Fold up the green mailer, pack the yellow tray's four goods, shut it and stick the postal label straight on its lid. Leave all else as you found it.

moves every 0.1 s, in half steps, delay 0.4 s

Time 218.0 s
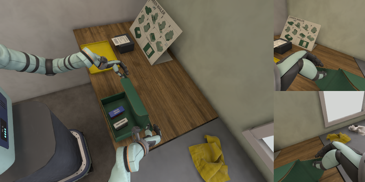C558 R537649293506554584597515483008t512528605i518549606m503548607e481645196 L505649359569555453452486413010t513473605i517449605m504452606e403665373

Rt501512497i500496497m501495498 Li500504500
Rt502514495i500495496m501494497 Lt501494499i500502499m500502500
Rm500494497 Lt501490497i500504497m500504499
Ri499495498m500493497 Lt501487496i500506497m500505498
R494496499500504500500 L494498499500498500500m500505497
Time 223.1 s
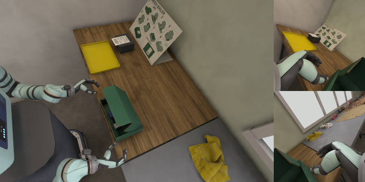C558 R505668273550533580580516443037t513515604i518564605m503565605e424673194 L469668347594533490495484401037t512485604i518436605m504436606e361679344

R531420500477462495500 L498496534542512516500e495494532
R534408502473454495500 L500496538548512518500i500505500m500505500e498490557
R533408504473454495500 L499496539548512518500t500496500i500505500m500505500e499486570
R530410509474454493500 L497496540548514518500e500480573
R522416521474454493500 L495496539548514518500t500497500e500476573
R509430543473454495500 L495496539550512519500t501494499i500504499m500502499e500470573
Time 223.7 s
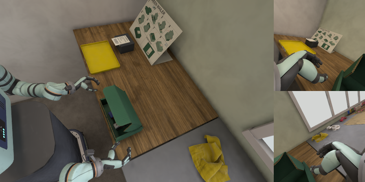C558 R510655274532543584592508461037t513515604i518564605m503564605e444664184 L469668353590544493489508401027t512481604i518441605m504441605e360678351

R495450565474456496500 L495496542550512519500t500499500i500501500m499500500e500464573
R482474587477460495500 L497496550548512518500t500497500i500503500m500501500e497458573
R470494602479464496500 L496500556547512519500t501491497i500506498m500503499e495452577
R465502607480466497500 L496500568545514518500t500501500i500499500m500499500e491440579
R464502609480466497500 L495498581543512517500m500499501e488428577
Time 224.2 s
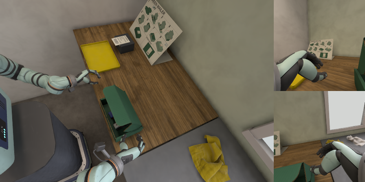C558 R514637283500564577600497503037t513515604i518564605m503564605e475635180 L468668364580559507472548417017t513476604i518446605m503445605e360670371

R463502611480466497500 L494498590540510515500m500498501e486422569
R463506602483468497500 L494498595532508513500e485424559
R471524562489480498500 L493500596523506509500e487432548
R483542520 L494500595516504505500i500499500e490442536
R489548498 L494498595512502503500e492448528
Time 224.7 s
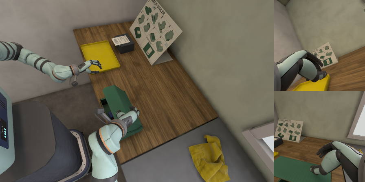C558 R505637311480578559593497535037t513515604i518564606m503564605e493632207 L467669385571565525453571448018t513476604i518446605m503445605e357653392

R490546494502500497500 L494496595510502504500
R486544492509500482500t499500500 L495498596510502504500
R480538490518500467500 L495500596510502504500
R472536488522500457500t498501500 L495500596510502504500e507478511
R469536486525500452500 L498502591508502502500
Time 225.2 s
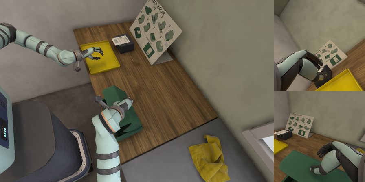C558 R501647318477581554590497544037t514514605i518564605m503564605e493638214 L466670413569565532447576461019t513477604i518445605m503445605e354636402

R470538484526500450500 L514508577505500503500
R472542485525500452500 L532514559503500502500
R475546487523500455500t498500500m500499500 L546518544
R479544489520500460500e406552482 L548520529502498501500
R485528493511500474500e440530491 L530510512
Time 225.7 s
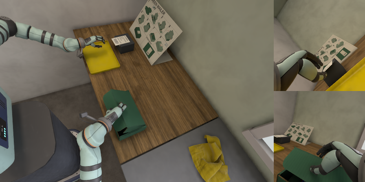C558 R495657315507572569580455539036t513515605i518564606m503565605e475657204 L467672439568564536444576468019t513477604i518445605m503445605e357633404

R492512498 L512500500
Rm501498500
hold
Rm501497500
Rm500497499
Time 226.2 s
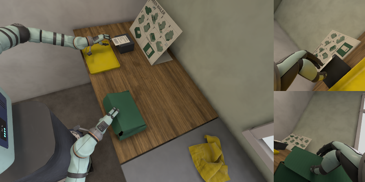C558 R492666314526558578563429531036t512515605i518564606m503565605e456668200 L475676447567565537443576469019t513477604i518445605m503445605e367639403

Rt500499500
Rm500497499 L499496494
hold
hold
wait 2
R508492502494504510500t500494500i500506500m499503500
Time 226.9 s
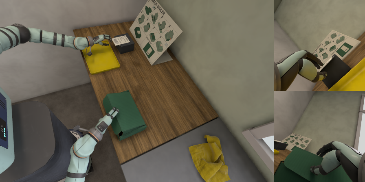C558 R492666314526557578564429531037t512515605i518564606m504564605e456668200 L476676446567564537443576469019t513477604i518445605m503445605e367639403

R515486507485506521500t500489500i500509500m499509500
R516486508482506526500t500488499m499510500
R515490507481506528500t500490499m500507500
R513490506479504527500m500502500
R511490505481502528500e550474529 L498494499
R510492504483502525500t500504501i500498500m500499500
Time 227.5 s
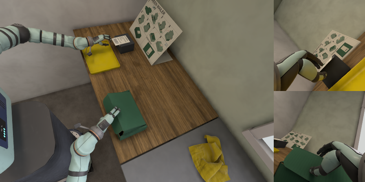C558 R493665315523564574570436533046t512510605i518569606m503567605e461666202 L475676446567564537444576469019t513477604i518445605m503445605e367639403

R508494502486502519500t500511501i500496500m500497500
R503496502490500513500
R500498500497500505500i500497500
Rt500506500i500497500m500496500
Rt500506500
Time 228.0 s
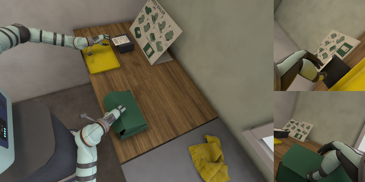C558 R497664317506581559585465540059t513501604i518572606m503574605e475659210 L476676447567565537443576469019t513477604i518445605m503445605e367639403

R499500497502500497500
R501502498509502482500m500496500
R502504501516502466500
R502504501519500462500t499505499i500496499m500494499
R503504499516500466500t499505499i500495499m500494499e467518485
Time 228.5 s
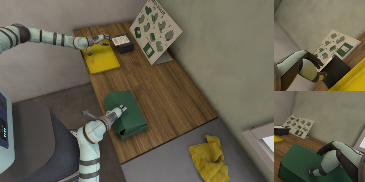C558 R497663317503582557586469541048t513509605i518567606m503573605e475659211 L476676446567564537443576469019t513477604i518445605m503445605e367639403

R503504499514500469500t499505499m500494499
R500504500511500474500t500505500i500496500m500495500
R498502499507500485500t500505500i500496500
Rt500506500i500495500m500496500 L499496497
Rt500508499i500494500m500495500
